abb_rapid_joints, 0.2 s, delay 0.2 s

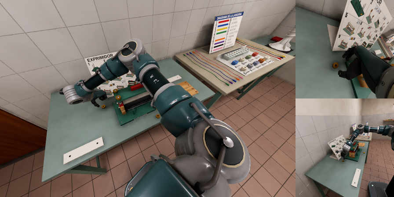R joints 96 18 -120 84 67 -85 129, 611 -91 78, 0 0 -100, 54 -84 0, 48, tips 15 15 124, 24 78 125, 6 78 125, -10 40 66, -21 39 59. Torso joints 694. Base. Head -43 52. Camera 110 -54 609, 45 -42 -79, -68 -73 0
MoveAbsJ [95.6,18.0,-119.6,84.0,67.3,-84.7,128.9], vmax, fine, tool0;
g_MoveTo 48.3;
Set_thumb [14.9,15.1,124.4];
Set_index [23.5,78.4,125.4];
Set_middle [6.3,78.5,125.1];
Set_ring [-9.6,39.8,66.0];
Set_little [-21.1,38.7,59.2];
Set_torso [694.4];
Set_base [0.0,0.0,0.0];
Set_head [-43.0,51.5];

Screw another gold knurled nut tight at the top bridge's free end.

MoveAbsJ [92.7,16.5,-120.4,80.3,65.6,-82.3,128.3], vmax, fine, tool0;
Set_thumb [15.4,15.5,124.4];
Set_index [23.3,78.4,125.4];
Set_middle [6.0,78.4,125.0];
Set_ring [-9.6,39.8,66.2];
Set_little [-20.9,38.7,59.2];
Set_base [-0.1,0.0,0.0];
